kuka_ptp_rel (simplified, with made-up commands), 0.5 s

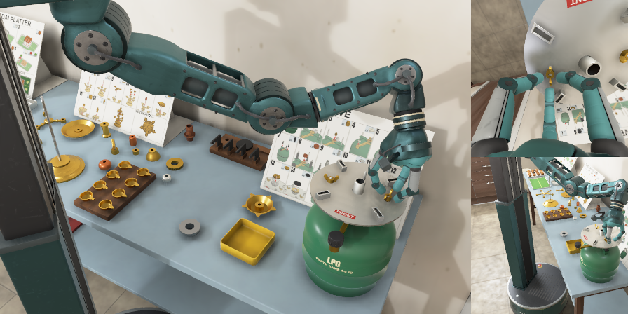R joints 16 57 52 -39 -99 -111, 612 -221 280, -2 1 -100, 8 100 1, 24, tips 0 -20 153, 19 11 152, -16 9 153. Torso joints 743. Base. Camera 36 -788 928, 28 74 -61, 94 -35 0

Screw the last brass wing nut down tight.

PTP_REL {A1 0.02, A2 0.39, A3 0.87, A4 -0.12, A5 -0.96, A6 -0.81}
GRIP(40.1)
SET_thumb({thumb_x 0.0, thumb_y -2.3, thumb_z 0.0})
SET_index({index_x -2.7, index_y -0.9, index_z 1.4})
SET_middle({middle_x -0.9, middle_y 0.7, middle_z -0.1})
